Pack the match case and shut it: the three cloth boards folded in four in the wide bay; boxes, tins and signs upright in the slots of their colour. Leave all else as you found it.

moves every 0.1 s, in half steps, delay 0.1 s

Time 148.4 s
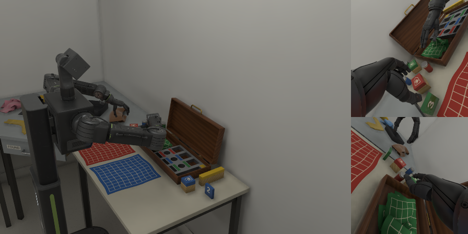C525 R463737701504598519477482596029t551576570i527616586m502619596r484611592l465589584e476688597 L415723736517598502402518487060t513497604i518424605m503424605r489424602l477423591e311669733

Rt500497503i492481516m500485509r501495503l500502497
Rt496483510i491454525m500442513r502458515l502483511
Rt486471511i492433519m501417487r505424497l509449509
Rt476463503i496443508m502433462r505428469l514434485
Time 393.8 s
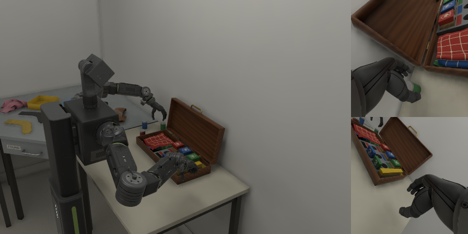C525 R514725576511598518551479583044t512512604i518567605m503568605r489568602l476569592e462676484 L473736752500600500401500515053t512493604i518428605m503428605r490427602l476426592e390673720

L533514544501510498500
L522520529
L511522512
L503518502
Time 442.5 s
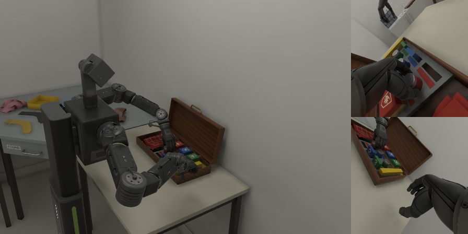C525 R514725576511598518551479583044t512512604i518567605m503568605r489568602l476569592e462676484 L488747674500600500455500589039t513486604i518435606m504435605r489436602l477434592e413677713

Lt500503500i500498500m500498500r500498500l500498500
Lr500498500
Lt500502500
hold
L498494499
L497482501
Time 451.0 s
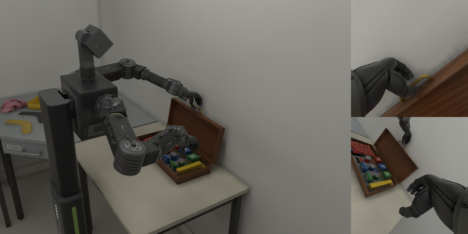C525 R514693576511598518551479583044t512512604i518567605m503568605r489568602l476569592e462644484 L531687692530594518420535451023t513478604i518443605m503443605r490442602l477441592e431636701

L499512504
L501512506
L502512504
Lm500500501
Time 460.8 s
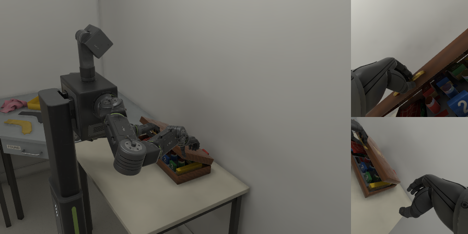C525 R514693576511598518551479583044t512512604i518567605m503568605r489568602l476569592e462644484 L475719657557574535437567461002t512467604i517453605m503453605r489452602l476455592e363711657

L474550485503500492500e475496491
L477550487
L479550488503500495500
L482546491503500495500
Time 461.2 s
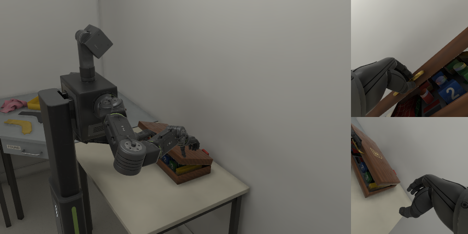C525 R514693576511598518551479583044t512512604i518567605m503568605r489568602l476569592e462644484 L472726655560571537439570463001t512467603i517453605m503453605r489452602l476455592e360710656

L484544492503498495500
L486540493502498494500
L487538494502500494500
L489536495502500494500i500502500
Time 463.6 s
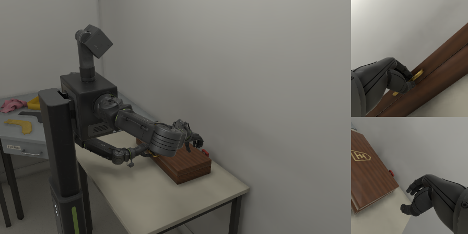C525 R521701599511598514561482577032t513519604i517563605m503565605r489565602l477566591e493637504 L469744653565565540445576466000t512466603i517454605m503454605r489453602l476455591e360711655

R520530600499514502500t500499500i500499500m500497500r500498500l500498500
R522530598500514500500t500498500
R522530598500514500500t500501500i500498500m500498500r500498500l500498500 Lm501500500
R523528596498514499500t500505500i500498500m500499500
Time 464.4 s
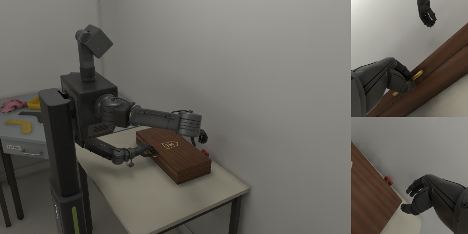C525 R530712633511599510572485568027t513520604i518559605m503560605r489560602l477562591e513642545 L469744653565565540445576466000t512466603i517454605m504453605r489453602l476455591e360711656

R522530594500514500500t500498500e504522613
R521530581498512499500e498526597
R518532567500510500500t500498500r500499500l500499500e494530582 Lt502490496l499501500
R517534554500510500500m500499500 Lm500501499
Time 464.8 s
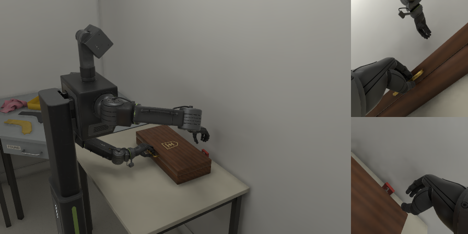C525 R534718647511599508577487562026t513521604i518559605m503559605r489559602l477561591e513645562 L469744653565565540445576466000t512466603i517454605m504453605r489453602l476455591e360711656

R517534550500510500500i500499500 L497498498
R519534548500510500500
R519534548500510500500t500499500i499500500
R519534548500510500500t500500501i500499500
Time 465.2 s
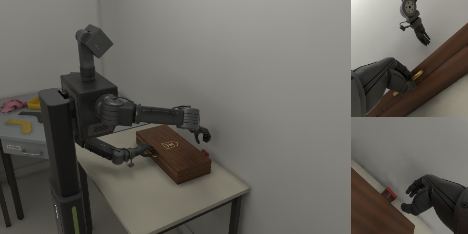C525 R537724656510599507580487558025t513521604i518558605m503558605r489558602l477560591e511650572 L469744653565565540445576466000t513466603i517454605m504453604r489453602l476454592e360711656

R519534548500510500500
R519536548500510500500
R519534544500508500500
R515532532501506498500i500501500 Ll500502500
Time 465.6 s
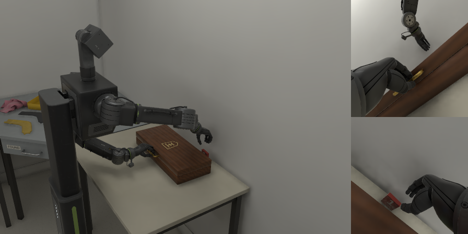C525 R540729663510599507583488554025t513521605i518557605m503558605r489558602l477560591e508654580 L469744653565565540445576466000t513466603i517454605m504453604r489453602l476454592e360711656

R510530518
R506526506e485518526
R503526502
R503524502
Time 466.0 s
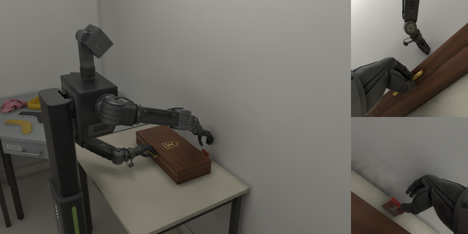C525 R543734668510599506584488552025t513521605i518558605m503558605r489558602l477560591e504659586 L469744653565565540445576466000t513466603i517454605m504453604r489453602l476455592e360711656

R504524501 Lt501491496
R501516498
R498508499
hold
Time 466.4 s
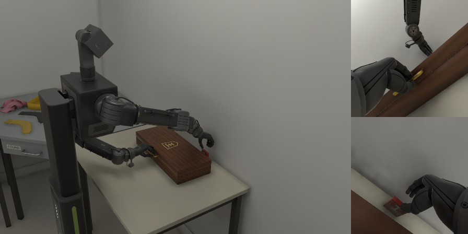C525 R544738668511599507584488552025t513521605i518558605m503558605r489558602l477560591e503661588 L469744653565565540445576466000t513466603i517454605m504453604r489453602l476455592e360710656

hold
Lm499500500
hold
hold
Lm500501500
R498498496
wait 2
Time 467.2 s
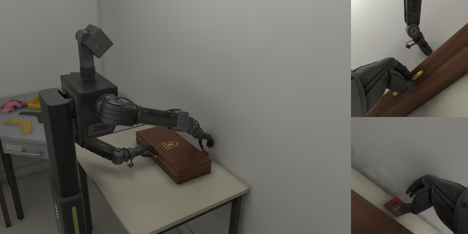C525 R544739668511599507584487552025t513521605i518558605m503558605r489558602l477560591e502661588 L469744653565565540445576466000t513466603i517454605m503453605r489453602l476455592e360710656

hold
R497504498
R497510498
R497516498 Lt501491497
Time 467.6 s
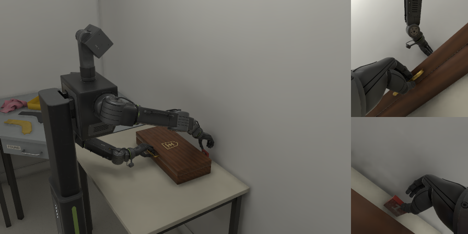C525 R544740668511599507584487552025t513521605i518558605m503558605r489558602l477560591e502662588 L469744653565565540445576466000t513466603i517454605m503453605r489453602l476455592e360710656

R498518499
R498520499
R496518499
R496516499
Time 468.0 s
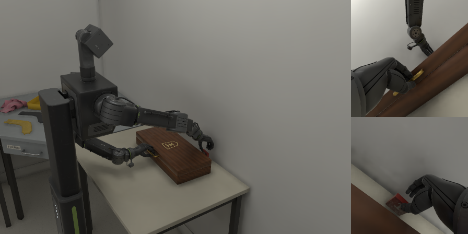C525 R544743668511599507584488552025t513521605i518558605m503558605r489558602l477560591e501664590 L469744653565565540445576466000t513466603i517454605m503453605r489453602l476455592e360710656

R497514498
R498514499
R499514497
R498510499
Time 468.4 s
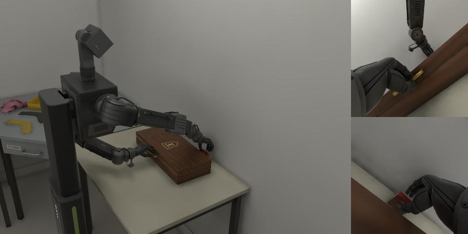C525 R544746668511599507584488552025t513521605i518558605m503558605r489558602l477560591e500666590 L469744653565565540445576466000t513466603i517454605m503453605r489453602l476455592e360710656

R497508498
R497506498
R497506498
hold
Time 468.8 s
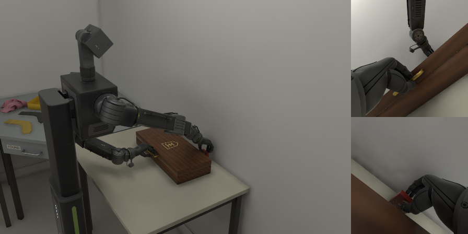C525 R544747668511599507584487552025t513521605i518558605m503558605r489558602l477560591e498667591 L469744653565565540445576466000t513466603i517454605m503453605r489453602l476455592e360710656

hold
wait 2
Rt500503499m500499500r500497500l500497500
Rt500508498i500497499m500498499
Rt500502500i500498500m500498500r500498500 Lt500491496
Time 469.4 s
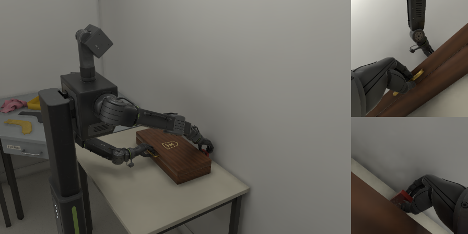C525 R544748668511599507584487552023t513522605i518558605m503557605r489557602l477559591e498668591 L469744653565565540445576466000t513466603i517454605m503453605r489453602l476455592e360710656

Rt500503500m500499500r500499500
Rt501508498i500496500m500498500
Rt500499500i500499500m500499500
Rt500498500i500499500r500497500l500497500
Rt500502500i500498500m500499500r500495500l500494500 Lt501491497
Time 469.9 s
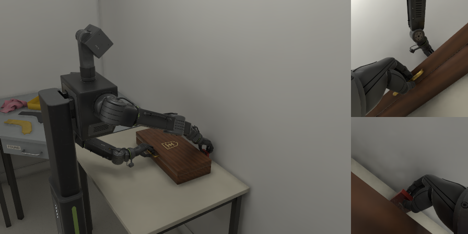C525 R544748668511599507584487552015t513528604i518555605m503555605r489555602l477558591e498668591 L469744653565565540445576466000t512466603i517454605m503453605r489453602l476455592e360710656

Rt501511497i500495499m500497499r500498500l500498500
Rt502517494i500492497m500496498
Rt499498500i500499500m500501500r500499500l500499500
Rt500502499i500496499m500499500r500495499l500496500
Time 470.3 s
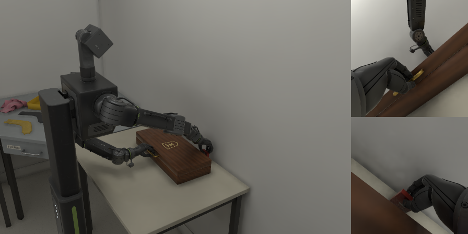C525 R544748668511599507584487552010t513531603i518553605m503553604r489553602l477554592e498668591 L469744653565565540445576466000t512466603i517454605m503453605r489453602l476455592e360711656

Rt500509497i499492498m500497499
Rt501515495i499491497m500496499r500497500
Rr501498499
hold
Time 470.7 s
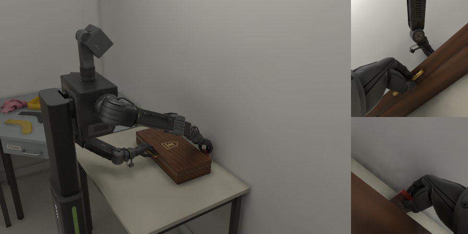C525 R544748668511599507584487552010t513530603i517552605m503552604r489550602l477551592e498668591 L469744653565565540445576466000t512466603i517454605m503453605r489453602l476455592e360710656

Ri500491497m500497499r501497499
Rr500498499
hold
hold
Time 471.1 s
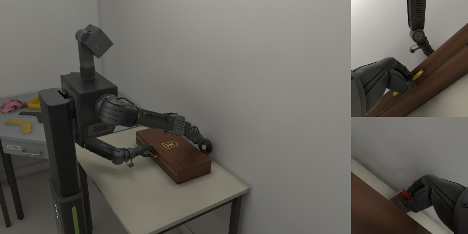C525 R544748668511599507584487552010t513530603i517553605m503552604r490550602l477550592e498668591 L469744653565565540445576466000t512466603i517454605m503453605r489453602l476455592e360710656

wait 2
R498490499
R497482498
R497476498
R497474498
R497468498
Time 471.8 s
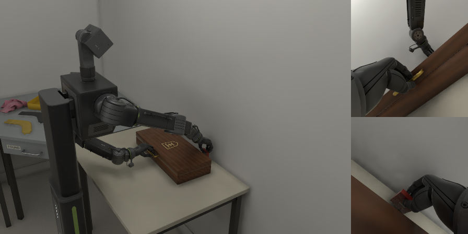C525 R544746668511599507584487552010t513530603i517553605m503552604r489550602l477550592e499666591 L469744653565565540445576466000t512466603i517454605m503453605r489453602l476455592e360710656

R497458498e518470490
R495454497
R493450496
R494452494
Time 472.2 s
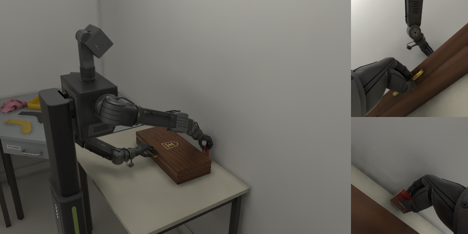C525 R543740668511599507584487552010t513530603i517553605m503552604r489550602l477550592e502662589 L469744653565565540445576466000t512466603i517454605m503453605r489453602l476455592e360711656

R493450496
R494452491
R491454489
R490456486t500514495r500499500
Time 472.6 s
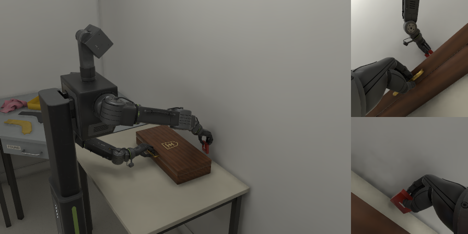C525 R542732667511599507584487552010t513530603i517553605m503552604r489550602l477550592e506656584 L469744653565565540445576466000t512466603i517454605m503453605r489453602l476455592e360711656

R488456485e515468484
R489456483
R488458478
R484470458499498502500
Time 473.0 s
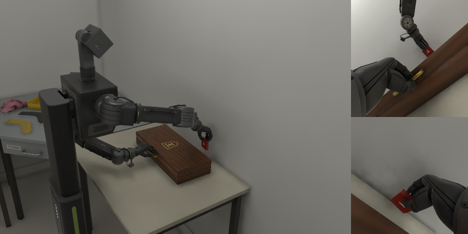C525 R541725665511599507584487552009t513530603i517553605m503552604r489551602l477550592e508652581 L469744653565565540445576466000t512466603i517454605m503453605r489453602l476455592e360710656

R481482437
R479490419499496502500
R479494412500496500500
R478494409500496500500e514484413 Ll501502499
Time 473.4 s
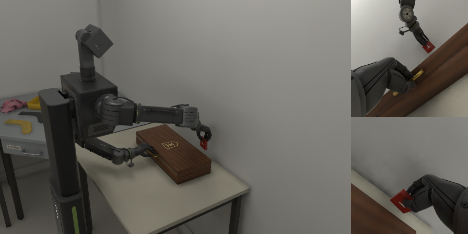C525 R539722657511599507584488553009t513530603i517553605m503552604r489551602l477550592e511649572 L469744653565565540445576466000t512466603i517454605m503453605r489453602l476455592e360710656

R477496408500496500500
R477496408499494502500
R477498408
R477496408497494501500
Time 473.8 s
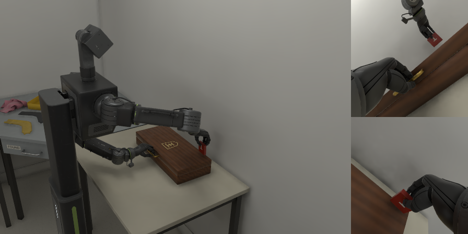C525 R536721642511599507583487555009t513530603i517553605m503552604r489551602l477550592e513647557 L469744653565565540445576466000t512466603i517454605m503453605r489453602l476455592e360711656

R476496410
R476496410500496500500e488486416
R476498410500496500500e484486415
R474502413500496500500
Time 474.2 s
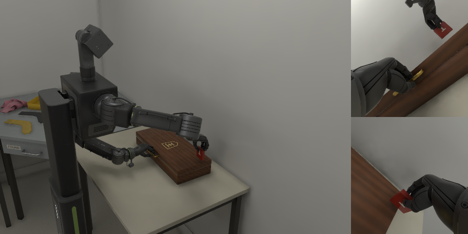C525 R532720627511599507581487557009t513530603i517553605m503552604r489551602l477550592e512645543 L469744653565565540445576466000t512466603i517454605m503453605r489453602l476455592e360711656

R469506417499496502500 Ll500502499
R465508419499496502500
R463508418499496502500
R463508418500496500500 Lr500502499l501502499
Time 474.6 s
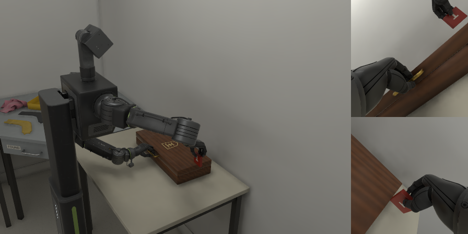C525 R528721613510599507580487559009t513530603i517553605m503552604r489551602l477550592e508645529 L469744653565565540445576466000t512466603i517454605m503453605r489453602l476455592e360711656

R463508418500496500500
R462510420500496500500
R462510420
R462510420500496500500 Lt501490496i500502499m500502499
